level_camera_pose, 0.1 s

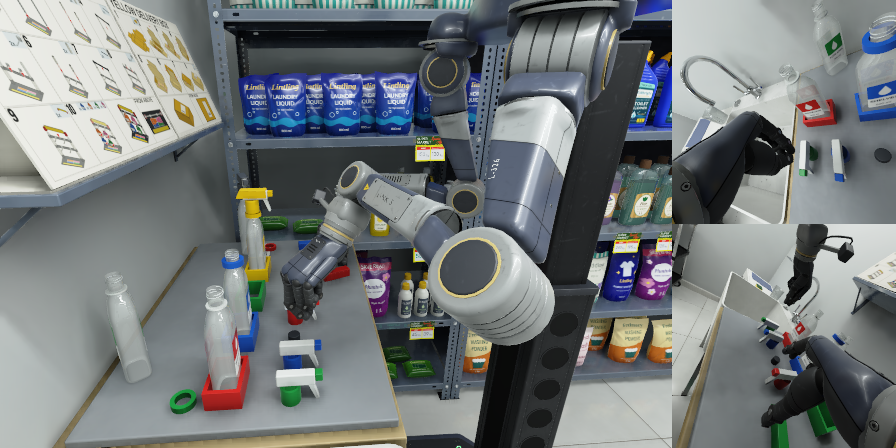R -1 418 820, -12 94 -33, -34 -35 -87, 96, tips 14 -9 124, 24 102 126, 6 102 125, -10 40 66, -21 39 60. L -58 368 539, 0 100 0, 83 0 56, 0, tips 15 -42 125, 24 -51 125, 7 -50 126, -10 -41 62, -21 -40 56. Base. Camera 563, 0 36 93, 100 1 0
R500605455488594467466465413096t500500500i500500500m500500500r500500500l500500500 L486592385500600500583500556000t500500500i500500500m500500500r500500500l500500500 B500500500

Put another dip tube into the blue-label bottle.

R500605455488594467466465412096i500501500 Lt500497499i500502500m500502499r500501500 B500500498
